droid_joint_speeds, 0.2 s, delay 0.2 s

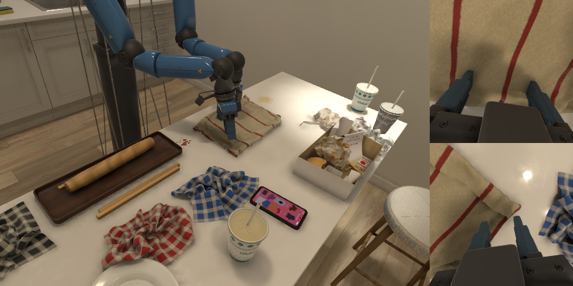R joints -25 23 77 -8 -83 -27, 594 -5 984, 31 0 -95, 75 -62 25, 41. L joints -9 4 96 0 -99 9, 456 154 933, 1 0 -100, 0 -100 0, 90. Torso joints 838. Base. Camera 1043 -650 1560, -49 61 -63, 73 67 9

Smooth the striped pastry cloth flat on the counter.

[-0.03, -0.03, -0.01, -0.02, 0.07, -0.46, 0.57, 0.00, 0.00, 0.00, 0.00, 0.00, 0.00, 0.04, 0.000, 0.000, 0.000, 0.00]
